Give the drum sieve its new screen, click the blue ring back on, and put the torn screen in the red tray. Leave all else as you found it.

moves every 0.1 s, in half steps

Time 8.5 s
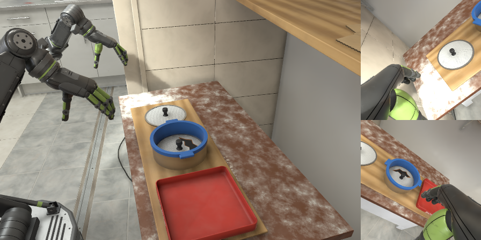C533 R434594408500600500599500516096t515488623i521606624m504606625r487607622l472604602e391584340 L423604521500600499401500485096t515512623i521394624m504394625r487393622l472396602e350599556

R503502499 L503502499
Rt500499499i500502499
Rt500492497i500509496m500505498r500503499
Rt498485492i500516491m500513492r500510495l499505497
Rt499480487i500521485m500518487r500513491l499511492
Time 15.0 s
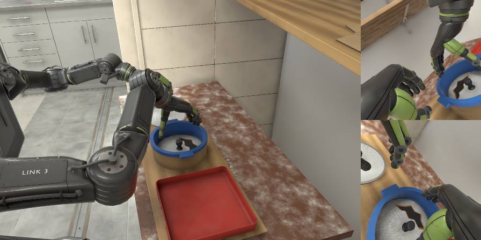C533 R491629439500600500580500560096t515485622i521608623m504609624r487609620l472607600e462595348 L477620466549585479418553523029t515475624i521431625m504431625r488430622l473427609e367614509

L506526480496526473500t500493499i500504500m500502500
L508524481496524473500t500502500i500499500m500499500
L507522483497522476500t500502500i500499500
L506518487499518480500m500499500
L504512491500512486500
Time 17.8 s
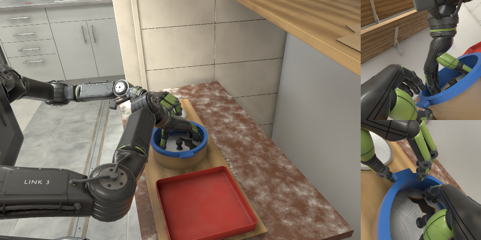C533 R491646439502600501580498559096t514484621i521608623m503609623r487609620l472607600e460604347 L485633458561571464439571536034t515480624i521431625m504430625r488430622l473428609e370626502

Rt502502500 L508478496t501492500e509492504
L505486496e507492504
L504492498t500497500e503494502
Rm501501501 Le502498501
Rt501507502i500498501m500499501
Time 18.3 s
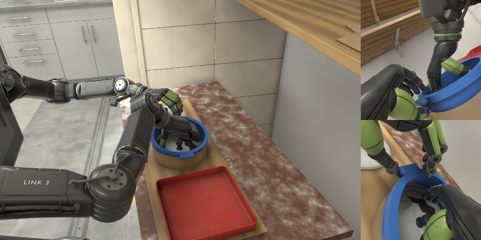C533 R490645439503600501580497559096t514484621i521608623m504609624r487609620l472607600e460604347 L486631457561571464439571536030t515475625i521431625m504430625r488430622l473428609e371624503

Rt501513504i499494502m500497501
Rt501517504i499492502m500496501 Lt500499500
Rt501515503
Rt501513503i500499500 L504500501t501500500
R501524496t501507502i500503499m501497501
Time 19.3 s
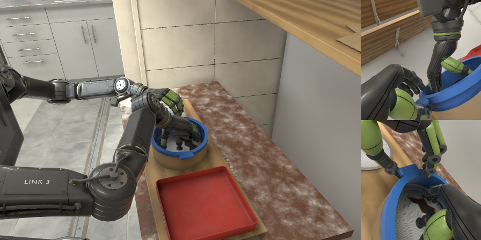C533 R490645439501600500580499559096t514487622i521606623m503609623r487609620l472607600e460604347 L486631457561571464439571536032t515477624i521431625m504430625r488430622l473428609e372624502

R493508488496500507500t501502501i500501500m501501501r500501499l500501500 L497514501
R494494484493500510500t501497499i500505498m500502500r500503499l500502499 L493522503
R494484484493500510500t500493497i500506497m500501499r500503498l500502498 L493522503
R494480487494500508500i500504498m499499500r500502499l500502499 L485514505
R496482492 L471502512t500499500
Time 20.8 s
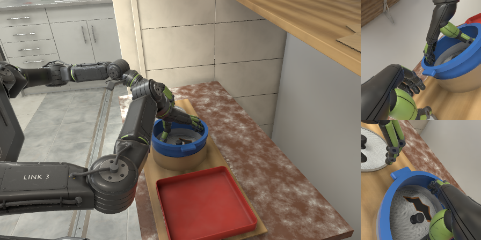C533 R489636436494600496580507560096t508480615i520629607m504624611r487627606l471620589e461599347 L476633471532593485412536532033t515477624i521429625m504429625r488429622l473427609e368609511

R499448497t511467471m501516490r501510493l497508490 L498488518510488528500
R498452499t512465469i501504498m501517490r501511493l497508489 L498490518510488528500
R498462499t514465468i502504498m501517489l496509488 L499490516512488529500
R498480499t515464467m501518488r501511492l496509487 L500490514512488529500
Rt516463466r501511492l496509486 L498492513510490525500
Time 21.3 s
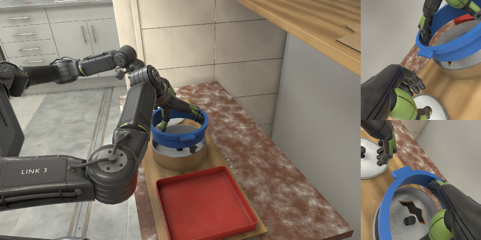C533 R489627436494600496580507560096t510481616i521630607m504626611r487628606l471621589e462593347 L475632476509599496404510525033t515477624i521429625m504429625r488429622l473427609e379605510

Rt516462464m501518487r501512491l495510485 L498492511508492517500
Rt516462463m501519487l495511484 L497492505505494511500
Rt516461461m501519486r500513490l495511483
Rt516461461
Rt517461461i502501499m502519486l494512481 L499498497
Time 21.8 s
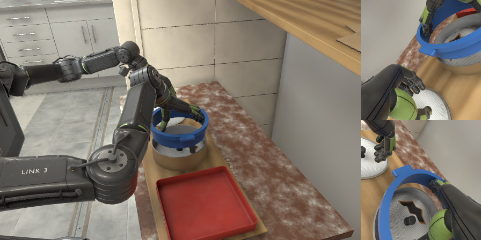C533 R489627436494600496580507560096t512483618i521632606m503628610r487630605l471621588e462593347 L475631478500600500402500521033t515477624i521429625m504429625r488429622l473427609e383604509

Rm502519485
Rr501513490
Ri500499500m502519485
L497498498
Ri499499501r500512490
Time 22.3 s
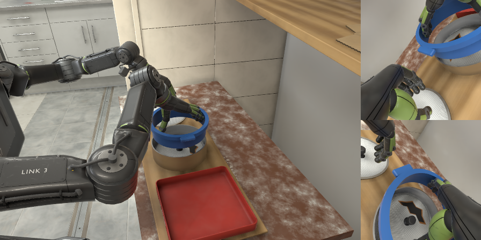C533 R489627436494600496580507560096t512484618i522631606m503630609r488631605l471622587e462593347 L475631478500600500402500521033t515477624i521429625m504429625r488429622l473427609e383604509

Ri499499501l494511482
Rt517459460m503519485
Rl494511481
R501496496
R511496483499502497500r500512489
R523494465501506498500e504506479 L498496496
R540494443500512500500e505510460
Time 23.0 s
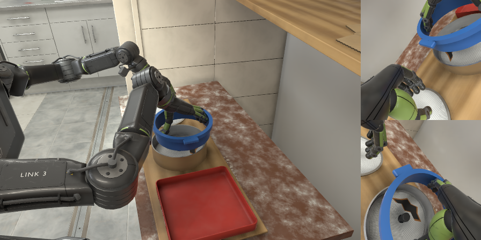C533 R492627431495600496582507557096t512485618i522630607m503630608r488631604l471623586e462594345 L475631477500600500402500521033t515477624i521429625m504429625r488429622l473427609e383604509

R551494426500514500500m504518485 L501496496
R558494419500516500500 L506498480
R561492415500518500500m504518486r500511490 L514500457
R562492414500518500500 L526500428
R563492412500516500500t518458460r500511491 L533500409
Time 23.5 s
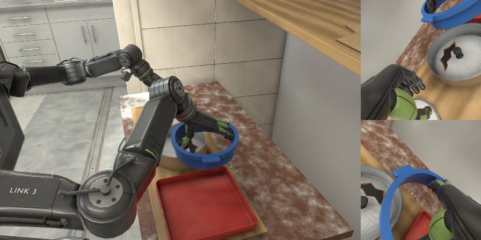C533 R507626411494600497589507545096t510485618i522630607m503630608r487631604l470623586e464593329 L478631469500600500402500521033t515477624i521429625m504429625r488429622l473427609e389606506

R564492413500516500500m505518486 L537500397
R562492414500518500500 L538502396
R561492415498518499500 L536502399e569504450
R563490415499516497500m505517486 L533500402
R563490415501516498500l493511482e495500471 L527498422
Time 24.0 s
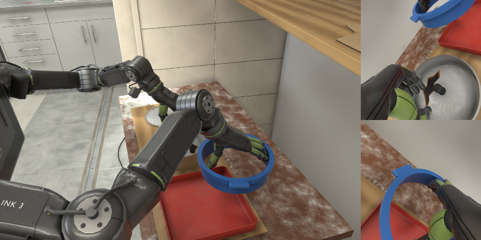C533 R524625388494600498595507530096t511485619i521630607m503631608r487631604l470623586e463591318 L488632442500600500402500521033t515477624i521429625m504429625r488429622l473427609e408608493

R562492414500518500500m506517486r500511492 L520500444
R561494415498518499500l493511481 L508500469
R562488416499516497500
R558490419499516497500l493511481
R554492425499516497500m506517487r500510491 L497498501
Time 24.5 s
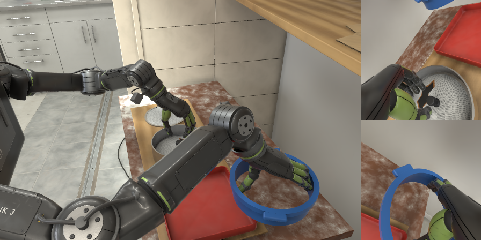C533 R543623363493600499599507514096t511485619i521630607m503631608r488631604l470623586e462589313 L490632434500600500402500521033t515477624i521429625m504429625r488429622l473427609e412609488

R544492440498512499500l493512480
R530494458500508500500t517458460
R514494478
R503496492499502497500m506516487l492512479
hold
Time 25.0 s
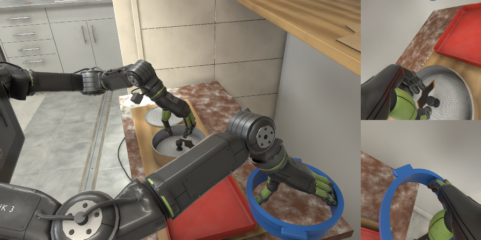C533 R548623355493600500599507509096t512485619i521630607m504631608r488631604l470623585e462587313 L490632434500600500402500521033t515477624i521429625m504429625r488429622l473427609e412609488

Rl492513478
Rm507516487l492513477
Rr499510492l492512480
R499496502l492512479 L499498502
R498496503r499509492 L498498503
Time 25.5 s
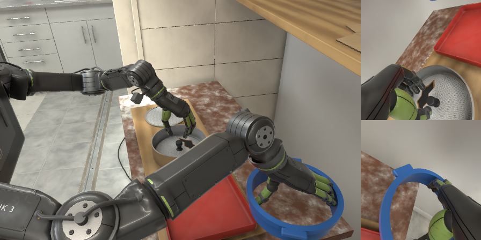C533 R549623355494600499599506508096t512485619i521630607m504631608r488631604l470623586e462587313 L490632434500600500402500521033t515477624i521429625m504429625r488429622l473427609e412609488

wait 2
Rt516458460r499509493
R497496501
L497502501
Rt516458460m508516488l492511479 L498512499
L498524499
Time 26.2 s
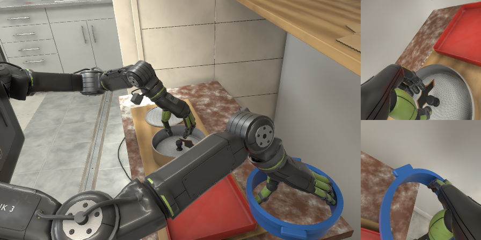C533 R548623355494600499599506508096t511485619i521630607m504631608r488631604l470623586e462587313 L490634434500600500402500521033t515477624i521429625m504429625r488429622l473427609e412609488

Rm508515488 L498528499
Rl492511480 L500528500
Rt516458460l492511479 L498526499
Rr498508494 L499518497
Rl491512478 L498508499
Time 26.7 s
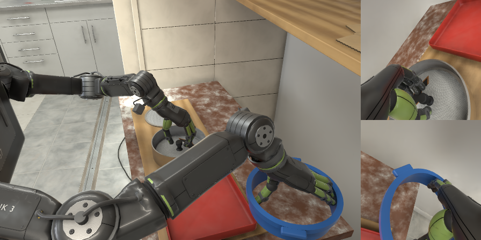C533 R548623355494600499599506508096t512485619i521630607m504630608r488631604l470623586e462587313 L490641434500600500402500521033t515477624i521429625m504429625r488429622l473427609e411613487

hold
Rl491512477
Lt500494500i500504500m500505500r500505500l500505500
Rm509515488l491512476
Lt500495500i500505500m500505500r500505500l500505500
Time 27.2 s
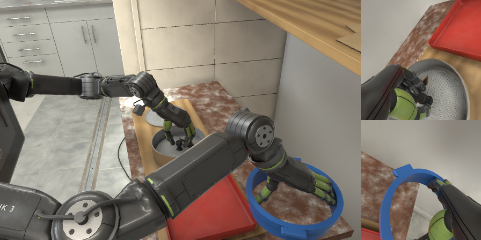C533 R548623355494600499599506508096t511485619i521630607m504630608r488631604l470623586e462587313 L491641434500600500402500521024t515472624i521433625m504434625r488433622l473431609e410613487

Rt516458460l491513476 Lt500495500i500505500m500505500r500505500l500505500
Rl491513475 Lt500496500i500505500m500505500r500505500l500505500
Rl491513476 Lt500496500i500505500m500505500r500505500l500505500
Rl491513475 Lt500499500i500501500m500501500r500505500l500505500
Rr498507495l491513476 Lt500494498i500502499m500501499
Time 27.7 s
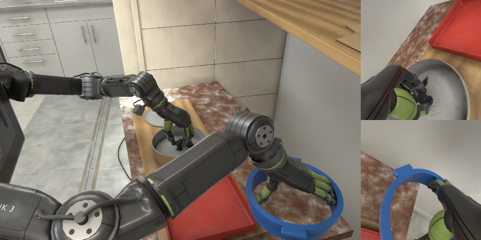C533 R548623355494600499599506508096t511485619i521630607m504630608r488631604l470623586e462587313 L491641434500600500402500521017t515470625i521438626m504438626r488440622l472438609e410613487

Lt501489497i500504499m500502499
Lt501486496i500506498m500503499
Rl491512477 Lt501488496m500504498
Rl491512478 Lt501488496i499508498m500505498r500502500l500501500
Rm510514488l490513476
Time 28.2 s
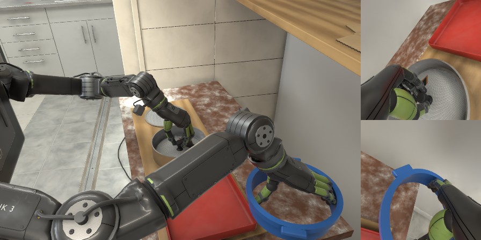C533 R548623355494600499599506508096t511485618i521630607m505630609r488631604l470623584e462587313 L490641434500600500402500521015t515467624i521438625m504438625r488443622l472441609e410613487

Rr497507495l491511482 Lt501490497i499507498l500501500
Rt516458461m508515489l492511484 Lt501492498i500505498m501504499
Rl492511485
Rr497507494l492510486 L497490501
Rm506515488l492510486 L497470501t500491498
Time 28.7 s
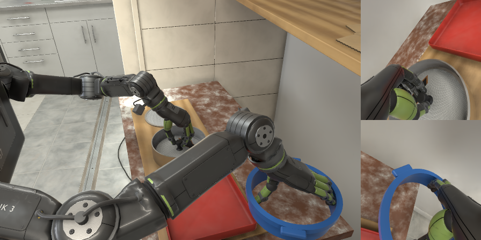C533 R548623355494600499599506508096t512484618i521630607m506630609r488630605l470622586e462587313 L490640434500600500402500521015t515468624i522438625m504438626r488444622l472441609e410613487

Rm505516488l492509487 L499450502
Rm504516488l492509487 L498442499
Rt514459461l492508488 L499440494
Rm503517487l492509488 L500442488500502500500t501490497i499506499
Rr496509493 L507454471500504500500t501488496m500505498
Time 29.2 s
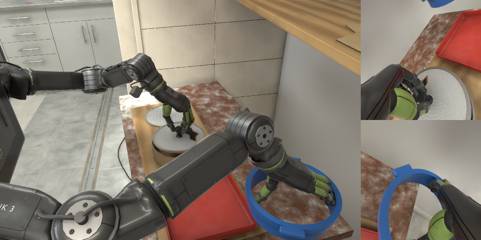C533 R548623355494600499599506508096t514483618i521630607m506629610r488629605l470621586e462587313 L491627432500600500402500522015t515468624i521438625m504438626r488444622l472441609e414607486

Rm502518487l492509489 L516476443500510500500t501487496i499507498
Rl492508490 L522492416500514500500e544486448
Rm501518486r496510492l493507491 L526500402500514500500
Rl493507491 L528500399500514500500
Rt513460461m500518486l493507492 L527502398500516500500
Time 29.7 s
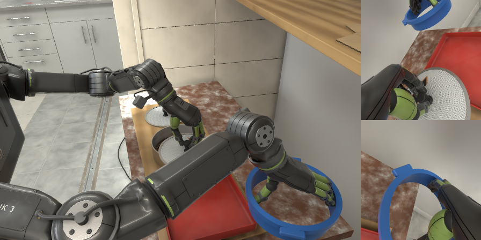C533 R548623355494600499599506508096t514483618i521630607m506629610r488629605l470621587e462587313 L498625408499600501406499535015t515467624i521438626m504438626r488444622l472441609e426603471

Rr496511492 L527502398499516497500
Rm500519485l493506492 L527506401498516499500
Rm500519485r497511491l494507491 L526514407498514499500
Rt513460461m499519485 L520524419499508497500e520484437
Rm499520484r497512490 L516532436499504497500e514482454
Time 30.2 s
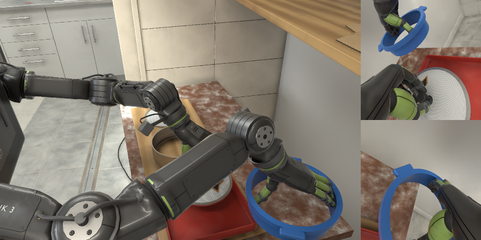C533 R548623355494600499599506508096t513483618i521630607m505629610r487629605l469621588e462587313 L504629382500600501411499545015t515467624i521438625m504438626r488444622l472441609e433600451

L513530456e509482468
Rr498512490l495507490 L506522473e506486480
Rm499520484 L500510488t500489497
Rm498520484r498513490 L498500499
Rm498520483l496507491
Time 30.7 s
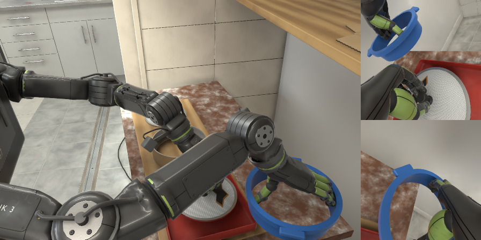C533 R548623355494600499599506508096t513484618i521630607m505629610r487629605l469621587e462587313 L506634377500600500411500545015t515467624i521438625m504438626r488444622l472441609e435597446

Rm498521483r498513489l496508491
hold
Rr499514489l497506493 L497498501
Rm497521483 L498510499e501496498
L501524496501500498500e501492498
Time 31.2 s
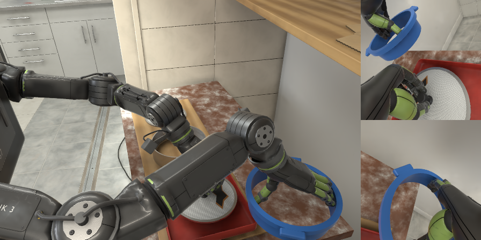C533 R548623355494600499599506508096t513484618i521630607m505629609r487630605l469621587e462587313 L506636377500600500411500546015t515468624i521438625m504438626r488444622l472441609e435597446

Rm496521482r499514488l497506493 L502530497e502492497
Rt514459461 L501532496e501496496
Rl498505493 L499526497e501498496
Rl498506492 L498518499t500490497i500506498e499498497
Rm495521482 L497508501t500496499i500503499m500502499e500494500
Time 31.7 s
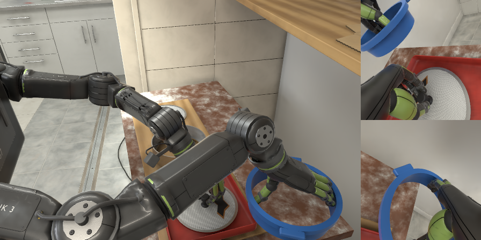C533 R548623355494600499599506508096t514484618i521630607m505629609r487630605l470621587e462587313 L507643376501600501411500545015t515468624i521438625m504438625r488444622l472441609e435596446

Rr499515487l498506493 Lt500501500i500499500m500499500r500499500l500499500e500496500
L498498503501500498500t500503500i500497500m500497500r500497500l500497500
Rm494522481 Lt500504500i500495500m500495500r500495500l500495500
Rl499505493 Lt500509500i500491500m500491500r500486500l500490500
Lt500507500i500494500m500494500l500491500
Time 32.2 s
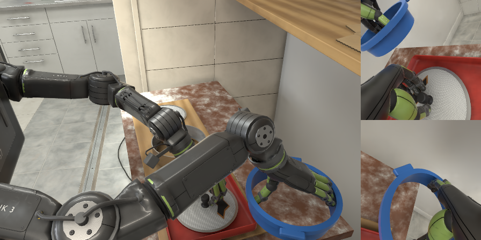C533 R548623355494600499599506508096t514484618i521630607m505629609r487630605l470621587e462587313 L507644376501600501411501545030t515475624i521430625m504430626r487434622l472433609e435595446

Rm493522481l499505494 Lt500504500l500491500
Rr500516486l499505494
hold
Rl499504496
Rm492522480
Rl499503497
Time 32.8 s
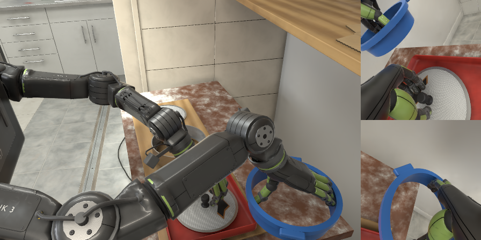C533 R548623355494600499599506508096t513484618i521630607m505629609r487630605l470622587e462587313 L507644376501600501411501545034t515477624i521429625m504429626r488429622l472427609e435595446

Rr500516485l500503497
Rr500517485
Rm492523480 L497496501
Rt512459461l499504494 L496476502e503478502
L497452505e506458506
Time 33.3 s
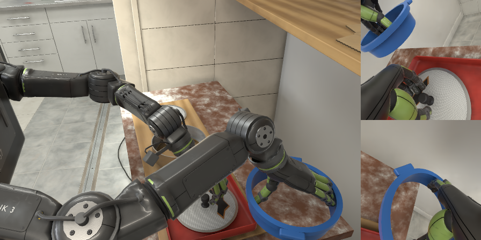C533 R548623355494600499599506508096t514484618i521630607m505629609r487630605l470622587e462587313 L507642376501600501411501545034t515477624i521429625m504429626r488429622l472427609e436593446

Rt512459461m492523480r501517484 L490448534e499464535
Rl500503496 L478458569e487482571
Rt512459461m492523480 L472468597e478488591
Rr502518484 L469476604
Rl500503497 L468482606
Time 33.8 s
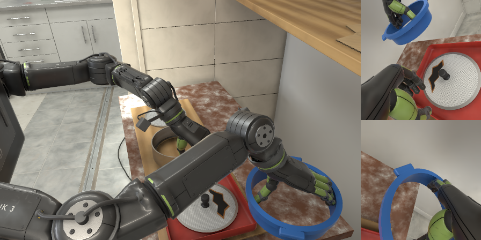C533 R548623355494600499599506508096t514484618i521630607m504630609r487630605l470622586e462587313 L501631397502600501411501545034t515477624i521429625m504429626r488429622l472427609e431587466

Rt512459461l500503498 L468486606499498502500
Rm491523479r502518483l500502499 L470490607499488502500
Rl500501499 L470494607499478502500
Rl500502497 L468496606499472502500
Rl500503496 L468496606499472502500
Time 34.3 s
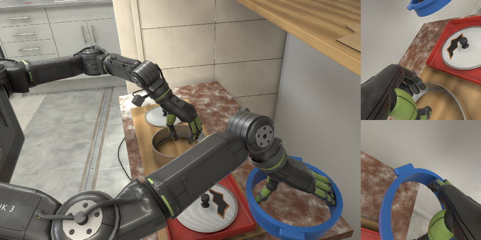C533 R548623355494600499599506508096t514484619i521630607m504630609r487630605l470622587e462587313 L494630423501600500405501532034t515477624i521429625m504429626r488429622l472427609e418588488

Rr503518483 L470498607502472501500
L470500607502472501500
L468500606499470502500
Rr503518482 L468498606499472502500
L468502606500474500500e440496540
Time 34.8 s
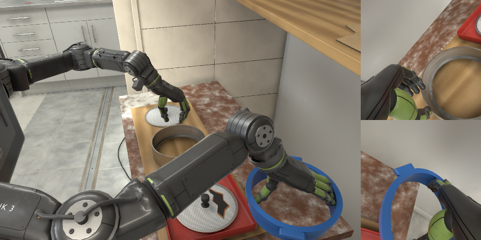C533 R548623355494600499599506508096t514484619i521630607m504630609r487630605l470622586e462587313 L486630455500600500400500504034t515477624i521429625m504429626r488429622l472427609e402589502

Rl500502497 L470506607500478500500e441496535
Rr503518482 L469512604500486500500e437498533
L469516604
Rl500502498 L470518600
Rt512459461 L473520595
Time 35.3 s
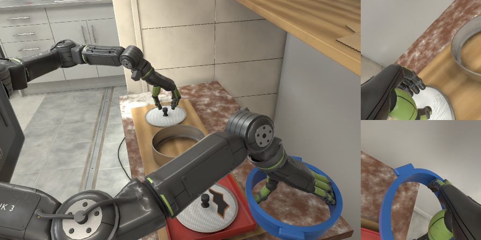C533 R548623355494600499599506508096t513484619i521630607m504630609r487630604l470622586e462587313 L479635484501600500400501495034t515477624i521429625m504429626r488429622l472427609e384589511

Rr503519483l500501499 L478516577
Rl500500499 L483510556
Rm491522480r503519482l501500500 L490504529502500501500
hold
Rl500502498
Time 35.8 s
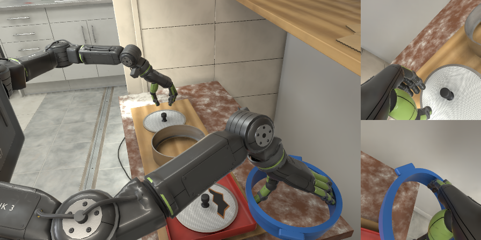C533 R548623355494600499599506508096t514484619i521630607m503630609r489631605l470622586e462587313 L476637494500600500400500495034t515477624i521429625m504429626r488429622l472427609e378589513

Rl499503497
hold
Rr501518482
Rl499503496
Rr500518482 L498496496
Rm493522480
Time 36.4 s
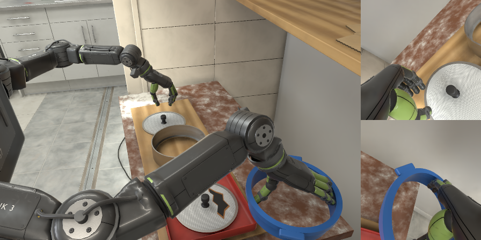C533 R548623355494600499599506508096t513484619i521630607m503630609r489631605l470623586e462587313 L476637494500600500400500495034t515477624i521429625m504429626r488429622l472427609e378589513

Rt512458461l499504494 L499498497
Rr500518482l498505494
hold
Rm494522480r499518482 L498496492
Rm494521481r499517483 L498496477500502500500
Rl498505493 L498496460500504500500
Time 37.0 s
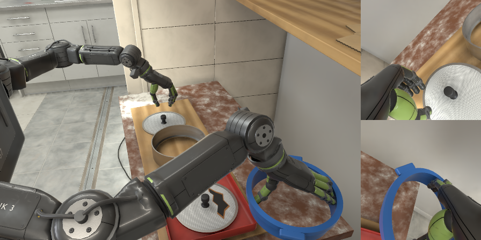C533 R548623355494600499599506508096t513486619i521630607m503631608r488632604l470623586e462587313 L476637492500600500400500495034t515477624i521429625m504429626r488429622l472427609e379589513

L496498447500506500500
Rm495521482l498505492 L496498447500506500500e515498495
Rr499517484 L497498457500506500500e515496495
Rm496520482 L498496470
Rr499516484
